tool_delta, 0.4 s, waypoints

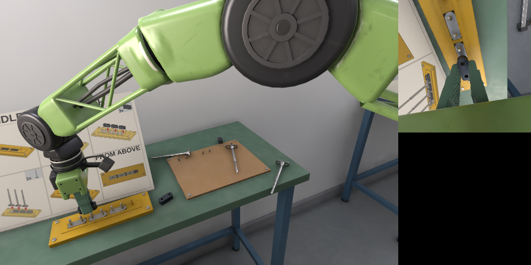R -312 432 437, 1 100 0, 36 0 -93, 17. Base. Camera 1299, -4 47 88, 100 8 0

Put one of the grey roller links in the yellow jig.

R489497508501500498493 B500500500
